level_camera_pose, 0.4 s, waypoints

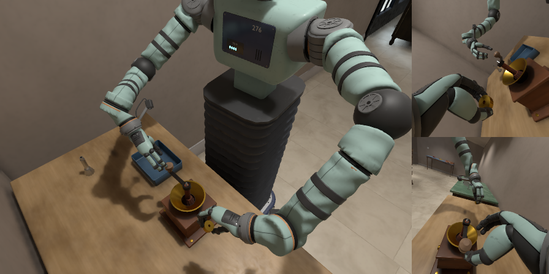R -142 591 483, 45 89 4, 28 -10 -95, 46, tips 13 10 104, 20 69 105, 5 69 105. L 0 619 285, -45 89 6, 77 42 -47, 20, tips 13 -22 104, 21 -55 106, 6 -54 105. Base. Camera 1653, -1 72 70, 100 1 0
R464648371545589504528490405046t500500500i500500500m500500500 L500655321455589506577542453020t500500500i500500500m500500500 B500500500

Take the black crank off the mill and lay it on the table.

R467653371546589504528489405037t500503500i500498500m500498500 L500655321455589506577542453004t501481494i497513495m500508497
